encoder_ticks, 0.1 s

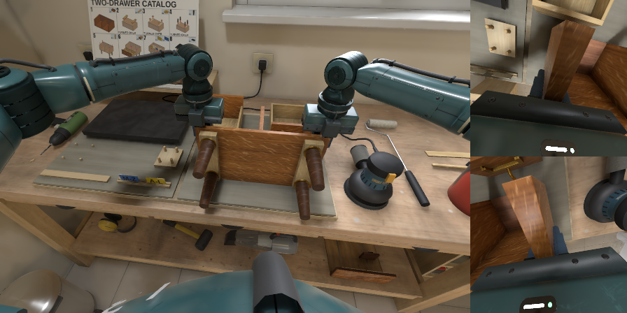R joints 86 27 -89 74 87 -89 47, 552 -144 148, 0 0 -100, 1 -100 0, 18. L joints 88 29 -93 76 90 -86 47, 550 158 148, -1 0 -100, 1 -100 0, 18. Torso joints 490. Base. Head 8 45. Camera 110 11 540, 70 10 -71, 14 -99 0
3026,2354,1040,2894,3034,1039,2582,18,3053,2378,994,2907,3069,1065,2582,18,490,0,0,2048,2138,2561

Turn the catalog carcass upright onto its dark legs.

3026,2354,1040,2894,3034,1039,2582,0,3053,2378,994,2907,3069,1065,2582,0,490,0,0,2048,2140,2561
